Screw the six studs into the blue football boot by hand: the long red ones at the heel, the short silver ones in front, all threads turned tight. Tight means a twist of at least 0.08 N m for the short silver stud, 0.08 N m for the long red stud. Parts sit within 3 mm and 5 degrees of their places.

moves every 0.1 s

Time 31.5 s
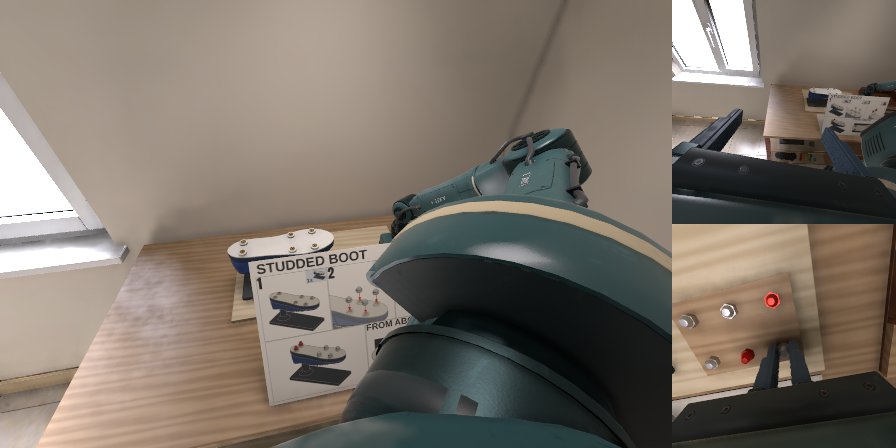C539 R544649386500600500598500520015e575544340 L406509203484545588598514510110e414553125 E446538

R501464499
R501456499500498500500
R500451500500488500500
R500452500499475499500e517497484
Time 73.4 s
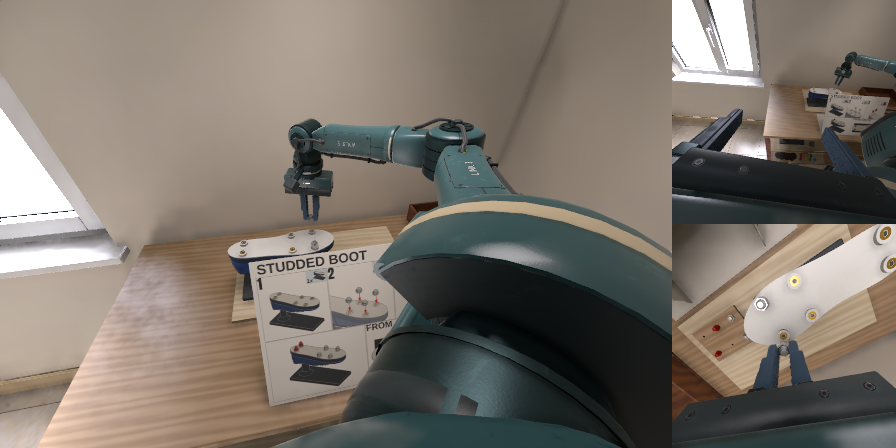C539 R484610394500600500401500512015e546545353 L406509203484545588598514510110e414554125 E446538

R500517499
R500515499
R500511499
R500507500
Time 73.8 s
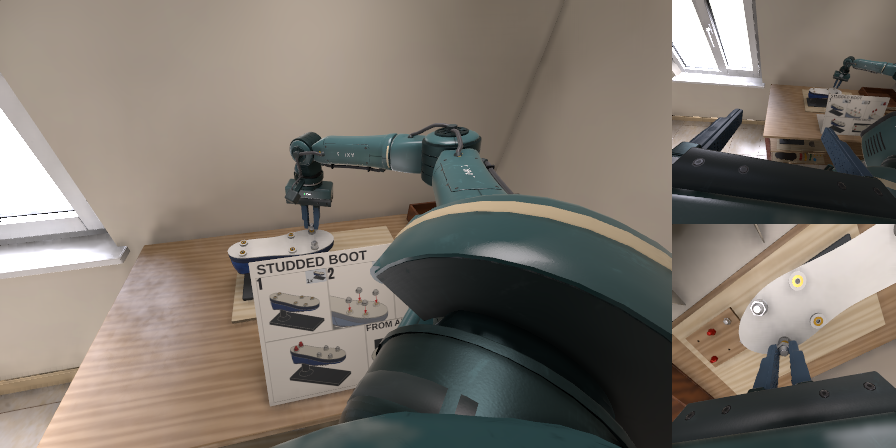C539 R484616393500600500401500512015e546547353 L406509203484545588598514510110e414554125 E446538

R500505500
R500504500
hold
hold
hold
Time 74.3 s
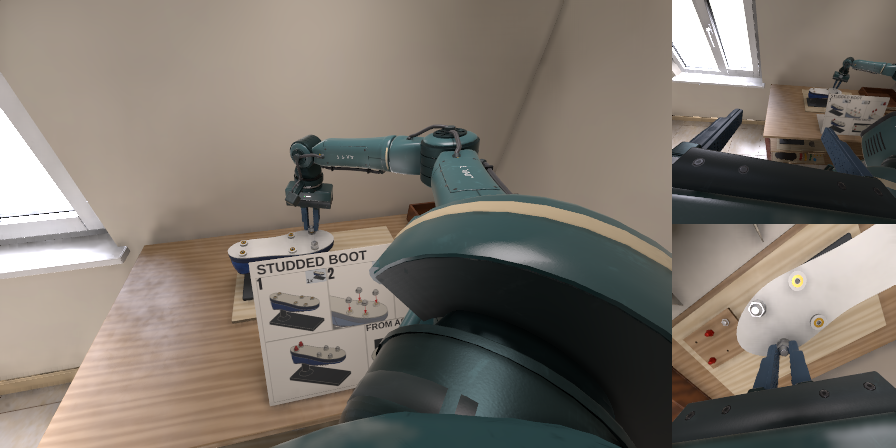C539 R483617394500600500401500512015e545547354 L406509203484545588598514510110e414554125 E446538

R501502500500523500500
R501502500500546500500
R501502500500556500500e500496501
R501502500499556500500
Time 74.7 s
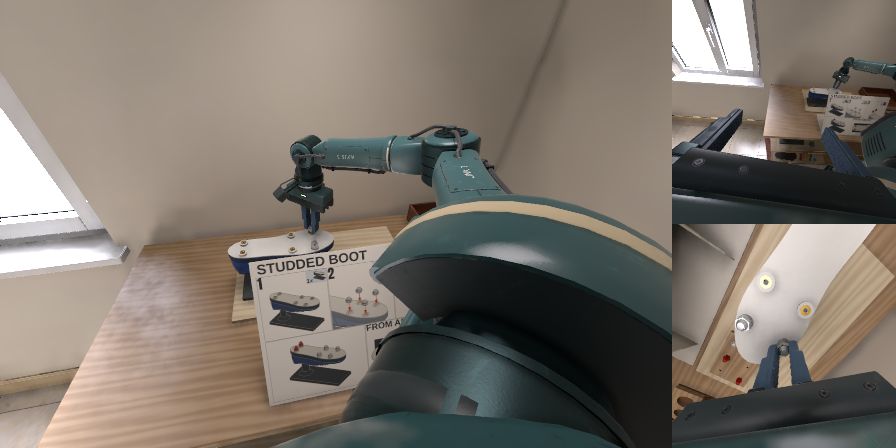C539 R483617394499600500420499561015e546547354 L406509203484545588598514510110e414554125 E446538

R501501500499557500500
R501501500499558499500
R501501500499557499500
R501501500499556500500
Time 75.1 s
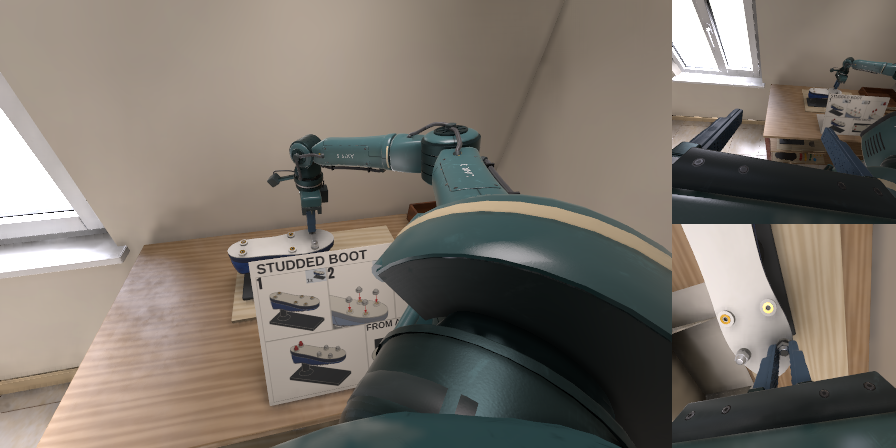C539 R483617394500600501492499600015e546546353 L406509203484545588598514510110e415553125 E446538

R501501500499557500500
R501500500499557500500
R501500500499556500500
R501500500499556500500
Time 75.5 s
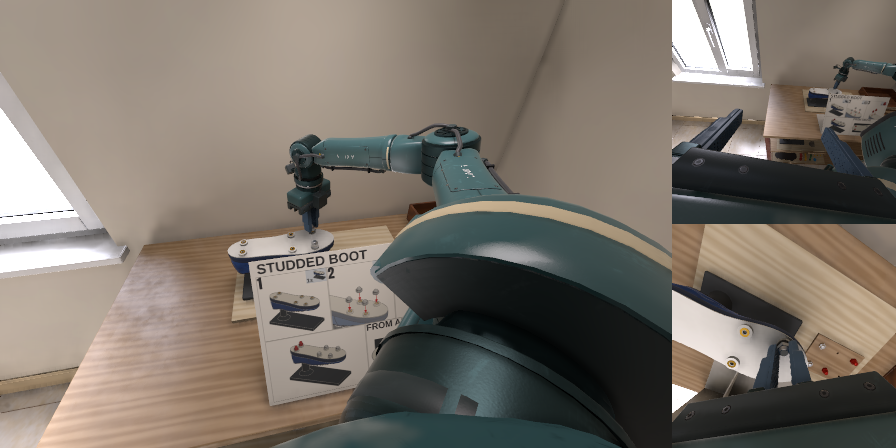C539 R483617394500600501569499573015e546547353 L406509203484545588598514510110e415553125 E446538

R501500500499557500500e498497501
R501500500499557500500
R501499500499556500500
R501499499499556500500
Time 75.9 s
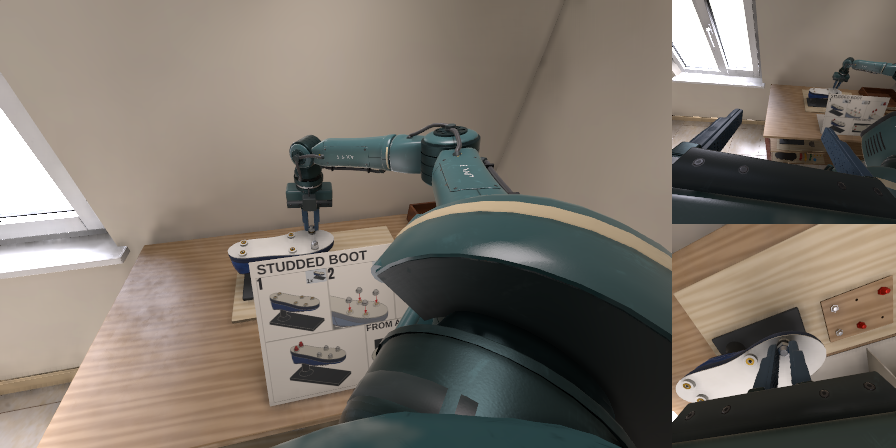C539 R484617394500600501600500497015e546547353 L406509203484545588598514510110e415554125 E446538

R500499499499556500500
R500499499499556500500
R500499500499556500500
R500498500499556500500
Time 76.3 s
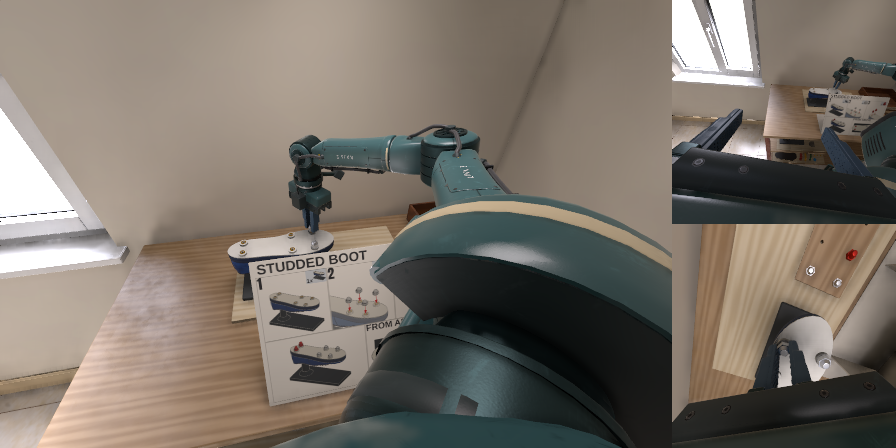C539 R484617394501600501565500424015e545547353 L406509203484545588598514510110e415554125 E446538

R500498500499556500500
R500498500499553500500e500497500
R500498500499533500500
hold
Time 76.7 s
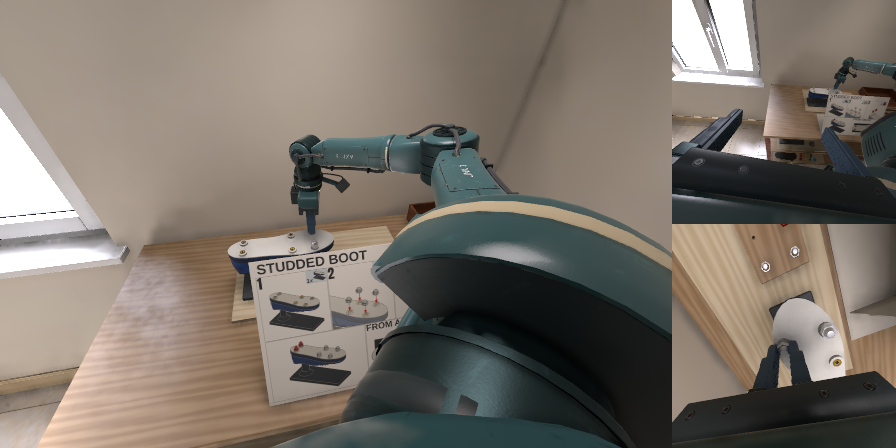C539 R484617393501600500501500400015e545547353 L406509203484545588598514510110e415554125 E446538

R500498500500502501500
hold
R500498500500500500500
hold
R500500500
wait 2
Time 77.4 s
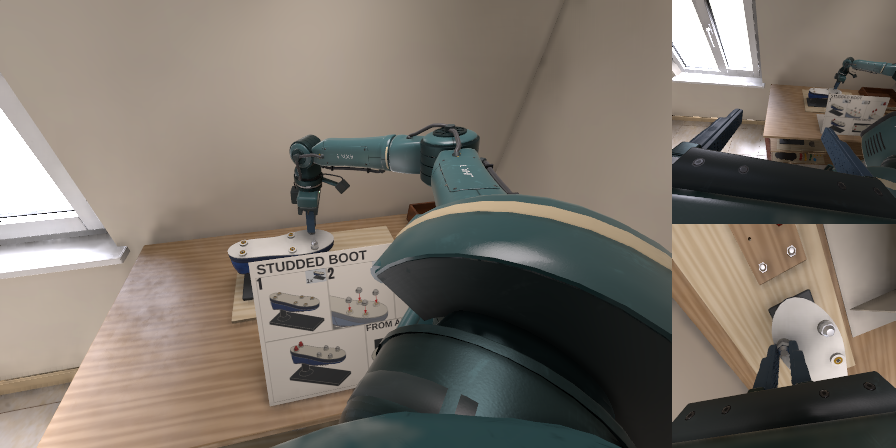C539 R484617394500600500499500400015e545547353 L406509203484545588598514510110e414554125 E446538

hold
R500500500500500500510
hold
hold
hold
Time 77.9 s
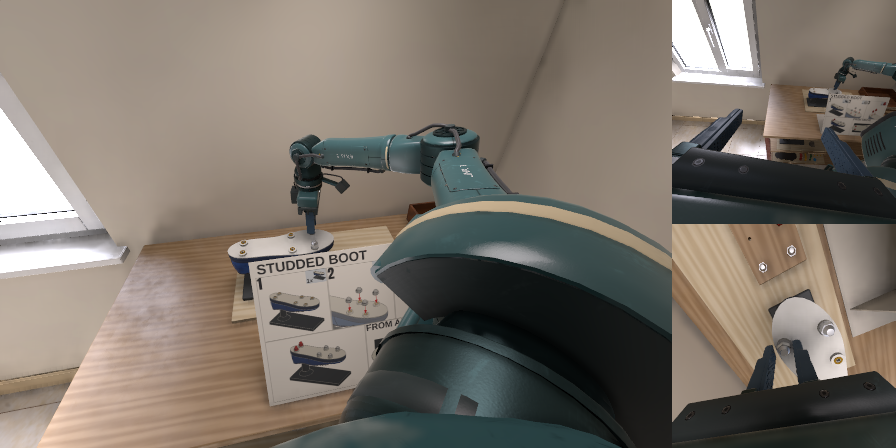C539 R484617394500600500499500400025e545547353 L406509203484545588598514510110e414554125 E446538

R500500500500499500500
R500499500500482500500
R500499500500460500500
R500499500500449500500
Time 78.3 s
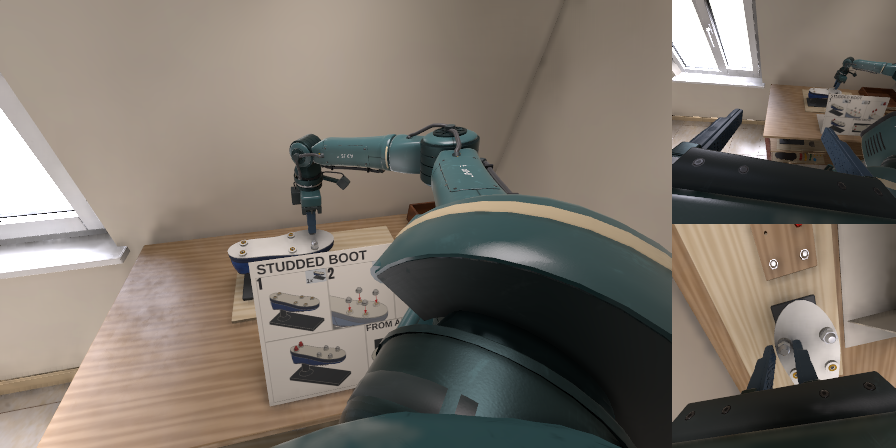C539 R484617394500600500527500404025e545547353 L406509203484545588598514510110e414554125 E446538

R500500500501446500500
R500500500501446500500
R500500500501446500500
R500500500500446500500
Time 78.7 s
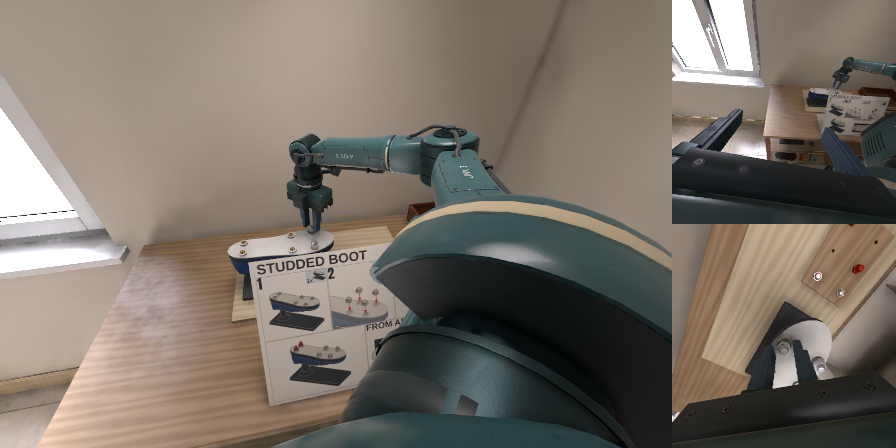C539 R483617394501600500588500452025e545547353 L406509203484545588598514510110e414554125 E446538

R500501500500446500500
R500501500501446501500e500497501
R500500500501446501500
R500499500501446500500
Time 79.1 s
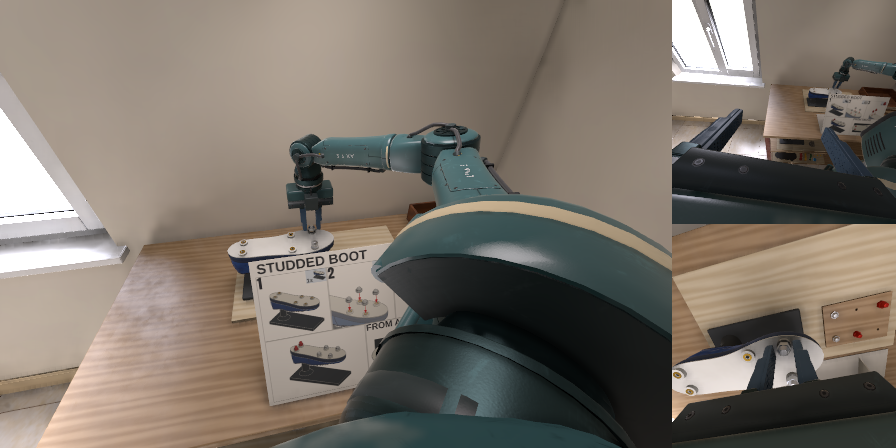C539 R483617394500600500595500530025e546546353 L406509203484545588598514510110e414553125 E446538

R500500500500445500500
R500501500500446500500
R500500500501446500500
R500500500501446500500
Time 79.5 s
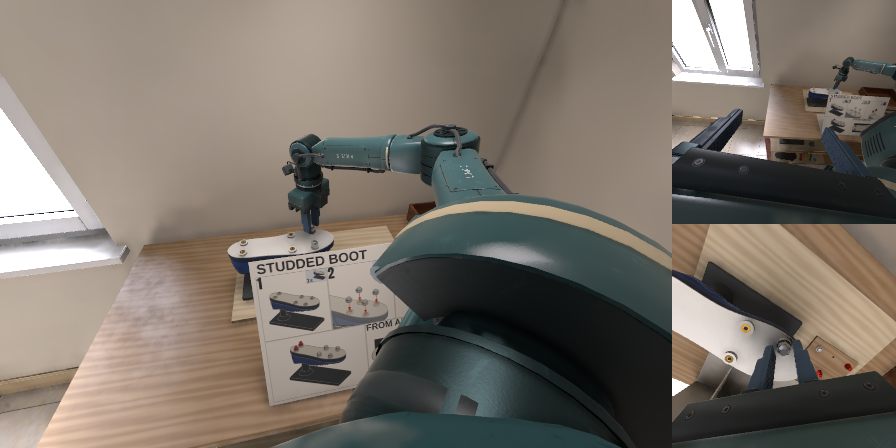C539 R483617394500600500544500590025e546547353 L406509203484545588598514510110e414553125 E446538

R500500500500446500500
R500501500500446500500e500496500
R500500500501446500500
R500499500501446500500
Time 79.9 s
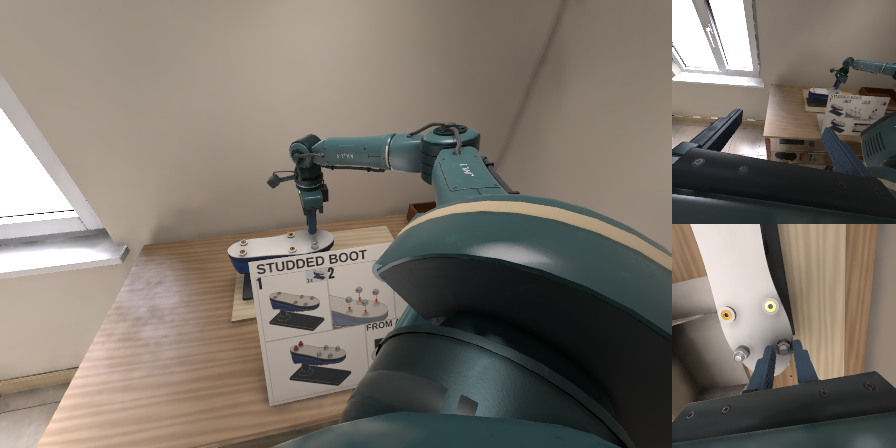C539 R484617394500600501466499594025e545546353 L406509203484545588598514510110e414553125 E446538

R500500500500446500500
R500501500500445500500
R500501500500446500500
R500500500500446500500
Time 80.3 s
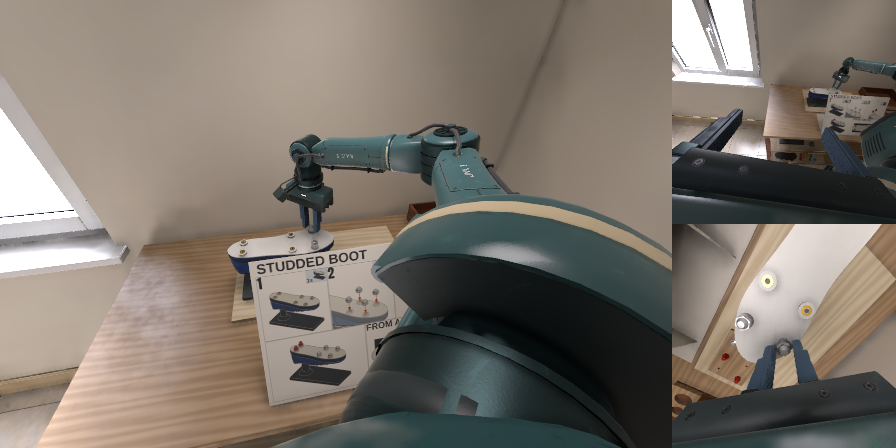C539 R484617394500600500409500541025e545547353 L406509203484545588598514510110e414553125 E446538

R500500500500446500500
R500500500501446501500
R500500500501447501500
R501500500500464500500
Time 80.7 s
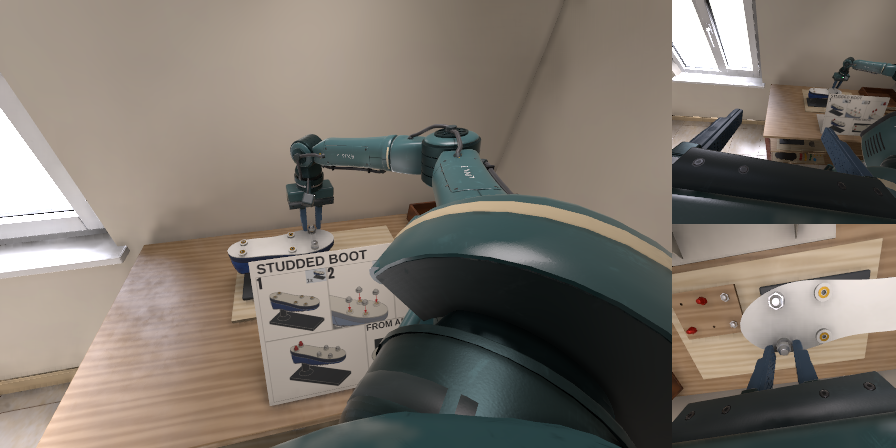C539 R484617394499600500407499462025e546547353 L406509203484545588598514510110e414553125 E446538

R500500500500486499500
hold
R500500500500500500500
R500500500
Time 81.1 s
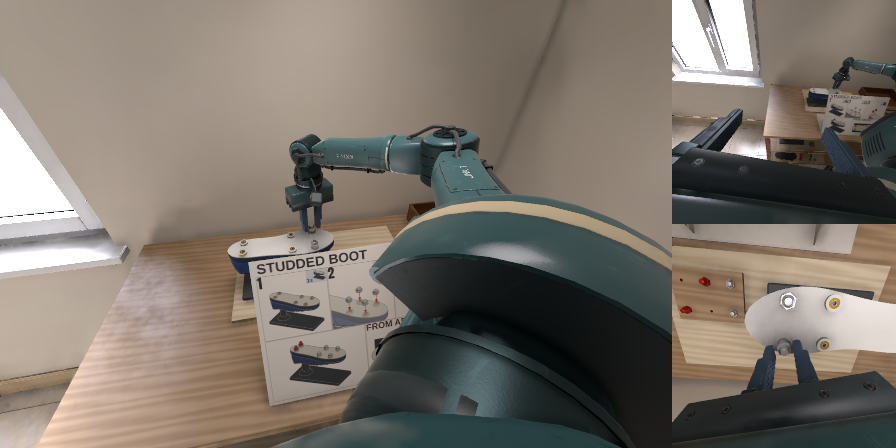C539 R484617394500600500413500451025e545547353 L406509203484545588598514510110e414553125 E446538

R500500500500500500486
hold
hold
hold
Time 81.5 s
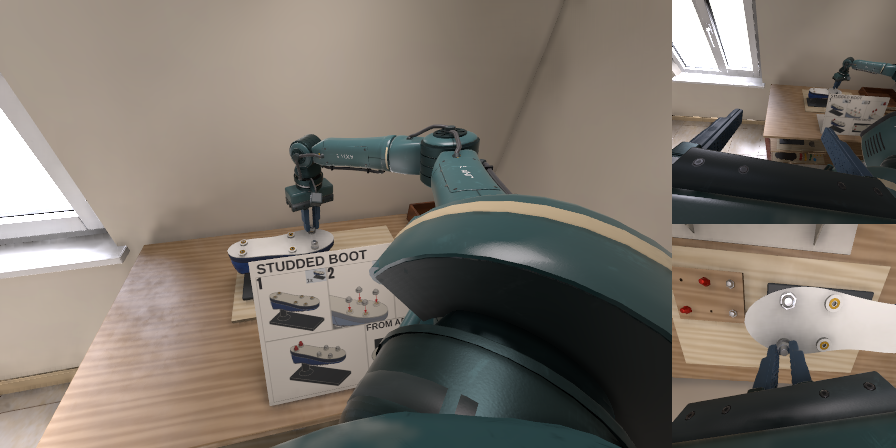C539 R483617394500600500413500451016e545547353 L406509203484545588598514510110e414553125 E446538

R500500500500502500500
R500500500500519500494e500497500
R500500500500541500500
R500500500500553500500
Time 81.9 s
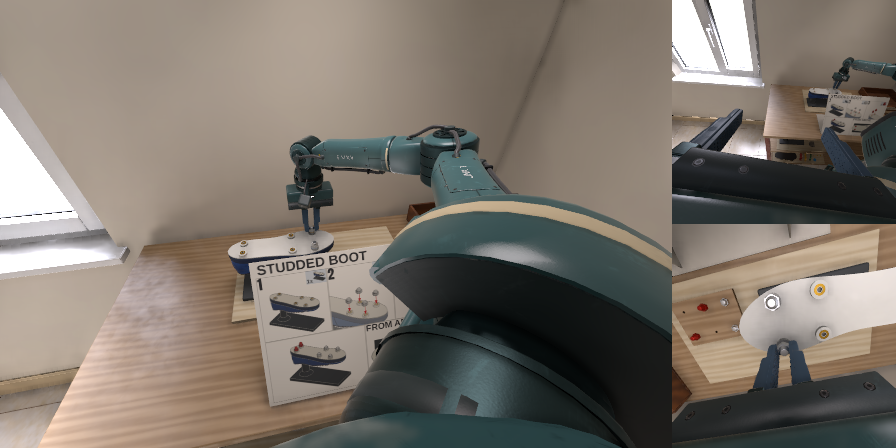C539 R483618394500600500401500489015e545547353 L406509203484545588598514510110e414554125 E446538

R500500500499555500500
R500500500499556500500
R500500500499557500500
R500500500500556500500e501498500
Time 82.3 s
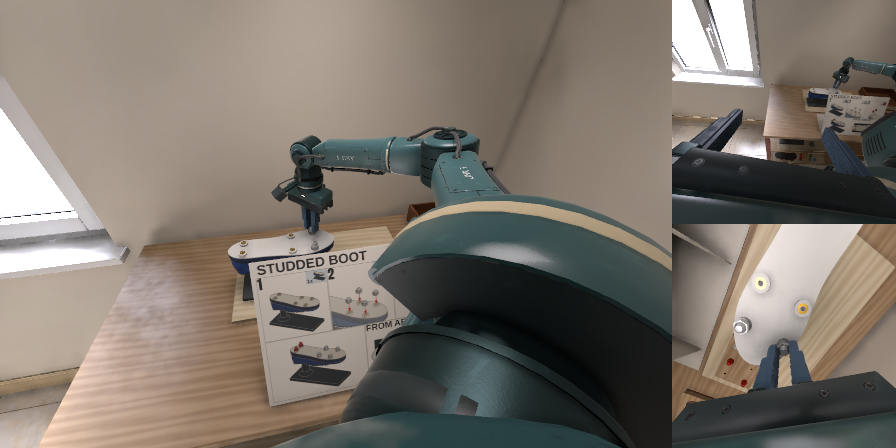C539 R483618394500600500425500566015e545548353 L406509203484545588598514510110e414554125 E446538

R500500500500556500500
R500500500499556500500
R500500500499557500500
R500500500499557500500
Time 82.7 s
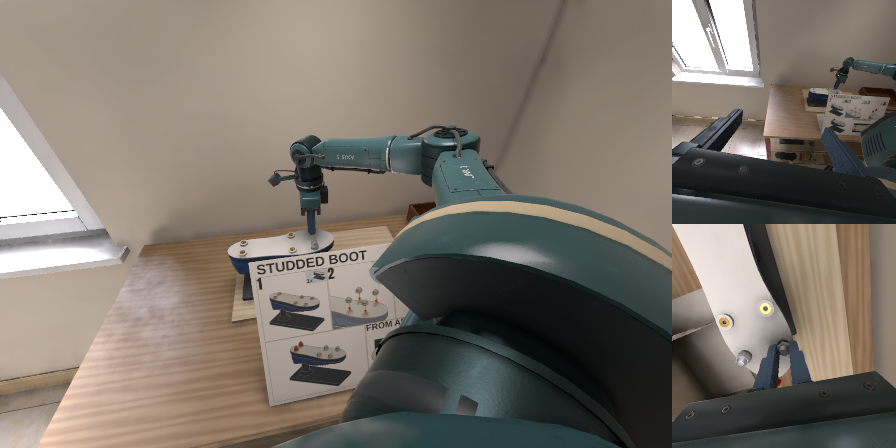C539 R483617394500600500488500599015e546547353 L406509203484545588598514510110e414554125 E446538

R500500500499557500500
R500500500499556500500e500498500
R500500500499556500500
R500500500499556499500
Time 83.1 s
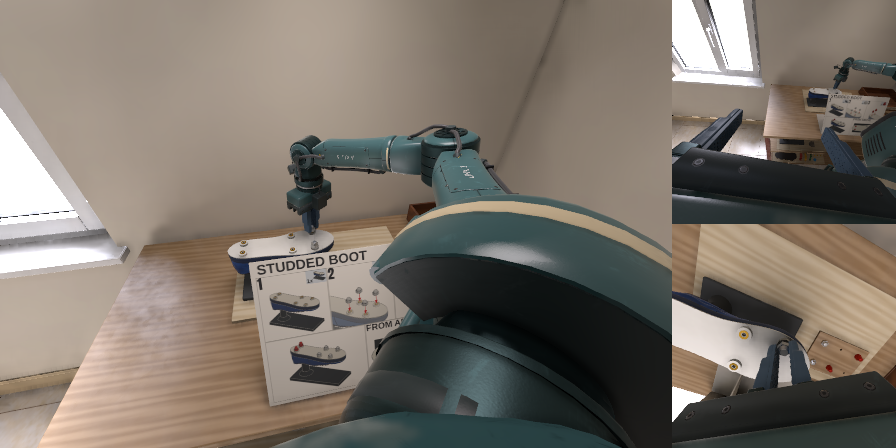C539 R483618394500600500574500568015e546547353 L406509203484545588598514510110e414554125 E446538

R500500500499556499500
R500500500500556500500
R500500500500556500500
R500500500499556500500e500498500
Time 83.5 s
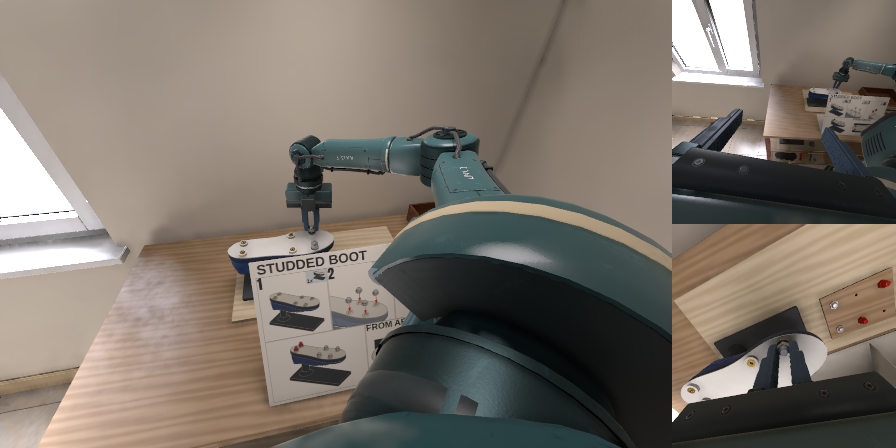C539 R483618394500600500600500491015e545548353 L406509203484545588598514510110e414554125 E446538

R500500500499556500500
R500500500499557500500
R500500500499557500500
R500500500499557500500
